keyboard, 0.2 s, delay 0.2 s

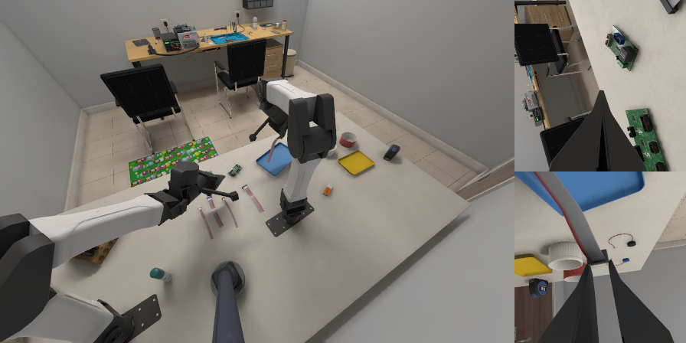R 107 498 593, 53 78 34, -55 1 84, 16. L -131 531 385, 22 50 84, -30 85 -43, 0. Camera 638, 0 79 61, 100 0 0

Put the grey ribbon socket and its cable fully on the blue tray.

R> d2 f14 w5 q1 x3
